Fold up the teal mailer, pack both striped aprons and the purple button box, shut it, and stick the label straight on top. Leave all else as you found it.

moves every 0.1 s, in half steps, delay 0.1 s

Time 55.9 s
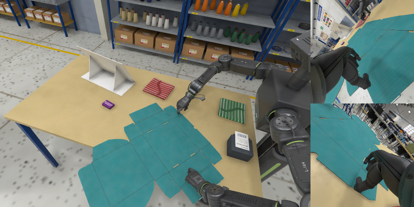C547 R557716439494600495424492436028t513511590i513568591m505537563r492534556l482533550e635655499 L565715322493599514539516409028t513489590i513432591m505464563r492466556l482467550e629629269

R406490619500478502500 L632494496506492499500e631496492
R421504599499478504500 L616508503506492499500
R440526577497482503500 L594528509504494499500
R466554544500486502500 L561552513
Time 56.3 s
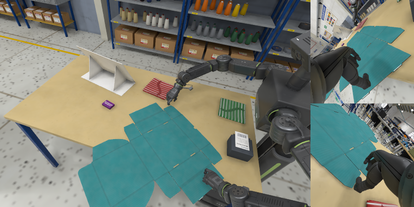C547 R543715457495600494431492428028t513511590i513568591m505537563r492534556l482533550e629658493 L584715322491598516544518412028t513489590i513432591m505464563r492466556l482467550e647629268

R486572515 L530568513
R500560500 L510558510
L503536505500500500500
R505516497
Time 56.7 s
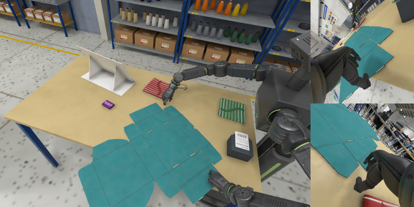C547 R539724460495600493435491425028t513511590i513568591m505537563r492534556l482533550e626663487 L589724324491598517545519413028t513489590i513432591m505464563r492466556l482467550e646635267

hold
hold
hold
R502498500
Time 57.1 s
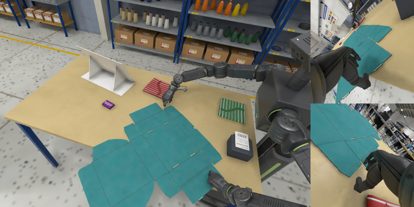C547 R540726460494600494435492425028t513511590i513568591m505537563r492534556l482533550e626664487 L589725324491598517545519413028t513489590i513432591m505464563r492466556l482467550e646635267

hold
hold
L503496503
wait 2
L502498500
